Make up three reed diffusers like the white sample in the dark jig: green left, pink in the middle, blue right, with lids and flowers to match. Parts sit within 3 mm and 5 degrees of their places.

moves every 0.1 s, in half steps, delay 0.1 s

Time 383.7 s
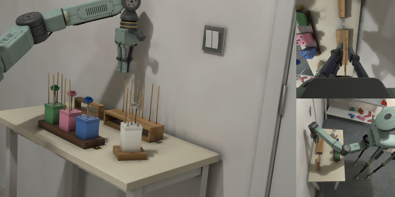C513 R484572676499600500571501570015e402540655

hold
hold
R500520500
R501540502
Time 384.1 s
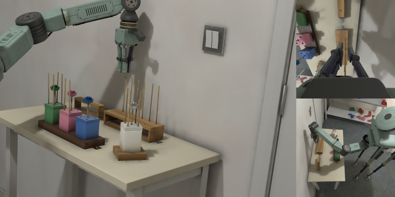C513 R484573676500600500572500570015e401540655

R501546502
R500540500500500500485
R500524500
R500510500
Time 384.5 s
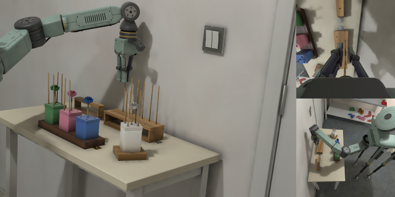C513 R484581677500600501571500570014e399544657

hold
hold
hold
hold
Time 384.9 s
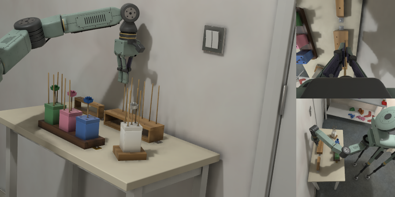C513 R484582677500600500571500570003e399544657

R500476500
R500450500
R502434499
R499436498
